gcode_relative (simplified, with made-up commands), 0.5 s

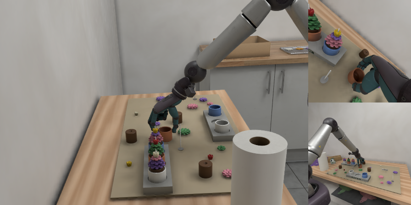R 681 54 46, 0 0 -100, 100 7 0, 46, tips 15 15 125, 23 76 126, 6 76 126, -10 41 66, -21 39 60. Base. Camera 623 1150 575, 8 -93 -36, -100 -6 -5

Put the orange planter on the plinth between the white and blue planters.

G91 G1 X0.0 Y0.0 Z0.0 A0.0 B0.0 C0.0 S28.6
M100 (thumb) 1.2 11.7 -2.0
M100 (index) -0.6 -5.5 -0.9
M100 (middle) 0.0 -6.2 -2.2
M100 (ring) 0.1 -0.1 -5.1
M100 (little) 1.2 0.1 -4.0
